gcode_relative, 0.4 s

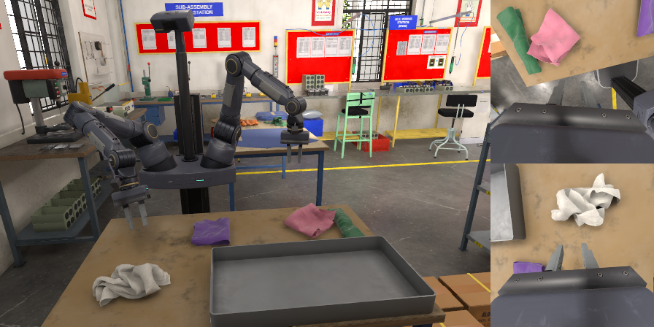R 614 -122 149, 37 20 -91, 2 -98 -21, 35. L 352 466 258, 0 0 -100, -34 -94 0, 30. Base. Camera 1581 164 665, -95 7 -32, 9 100 -3

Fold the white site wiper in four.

T1 G91 G1 X45.5 Y-27.1 Z7.1 A-9.9 B-2.8 C-0.6 S40.5
